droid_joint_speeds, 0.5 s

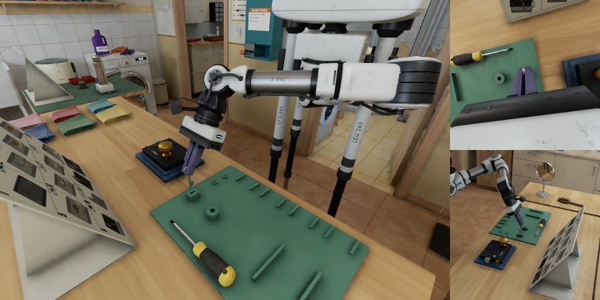R joints -43 109 84 121 100 73 -71, 729 -162 104, 50 -11 -86, -22 -98 0, 4. Torso joints 598. Base. Camera 1050 165 435, -70 -48 -52, -56 83 -1

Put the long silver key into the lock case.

[0.43, 0.03, -0.32, -0.05, -0.14, 0.47, -0.32, 1.00, -0.001, 0.000, 0.000, 0.000]
